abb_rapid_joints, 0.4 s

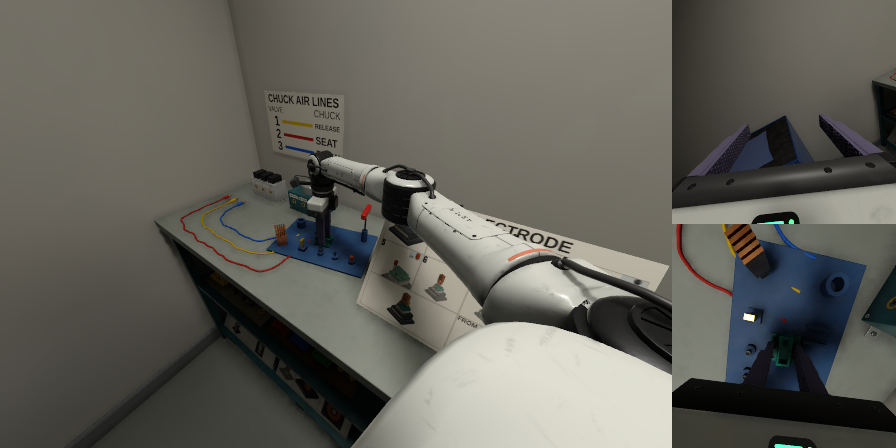R joints 85 33 -88 29 -91 86 -33, 617 -437 909, 0 0 -100, 49 -87 0, 37. L joints 8 74 60 129 -110 94 7, 398 492 1342, 94 21 -27, 11 -93 -34, 128. Torso joints 387. Base. Head -42 34. Camera 136 -59 1375, 62 -55 -56, -67 -74 0
T_ROB_R: MoveAbsJ [85.2,33.3,-88.3,29.2,-91.1,85.7,-33.3], vmax, fine, tool0;
T_ROB_R: g_MoveTo 37.4;
T_ROB_L: MoveAbsJ [8.3,73.5,60.0,128.9,-110.4,93.8,6.7], vmax, fine, tool0;
T_ROB_L: g_MoveTo 128.0;
Set_torso [386.9];
Set_base [0.0,0.0,0.0];
Set_head [-41.9,33.9];

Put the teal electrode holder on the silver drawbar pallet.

T_ROB_R: MoveAbsJ [85.8,33.6,-88.3,29.7,-91.1,86.3,-33.0], vmax, fine, tool0;
T_ROB_R: g_MoveTo 0.7;
T_ROB_L: MoveAbsJ [8.3,73.4,60.1,129.0,-110.4,93.9,6.6], vmax, fine, tool0;
Set_head [-41.8,34.0];
